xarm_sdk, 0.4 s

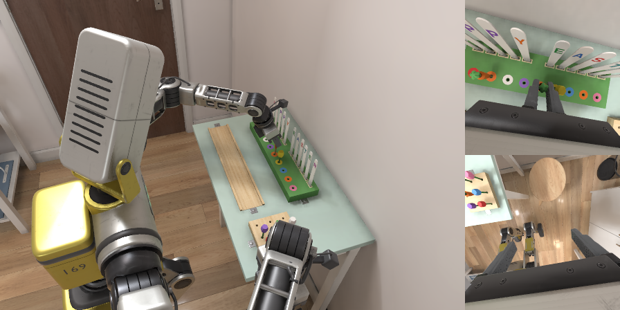R 298 -286 261, 0 0 -100, 0 -100 0, 110. L 594 260 99, 44 -3 -90, -8 -100 0, 15. Base. Camera 114 -502 947, 26 64 -72, 93 -37 1
right.set_servo_cartesian([298.0, -286.3, 261.4, -180.0, 0.0, -0.1])
right.set_gripper_position(850)
left.set_servo_cartesian([593.7, 260.0, 98.8, -179.8, -26.4, -4.4])
left.set_gripper_position(119)
base.move(0.0, 0.0, 0.0)

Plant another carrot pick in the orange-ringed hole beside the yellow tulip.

left.set_servo_cartesian([593.5, 260.0, 88.2, -179.8, -26.5, -4.4])
left.set_gripper_position(3)
base.move(-0.1, 0.0, 0.0)
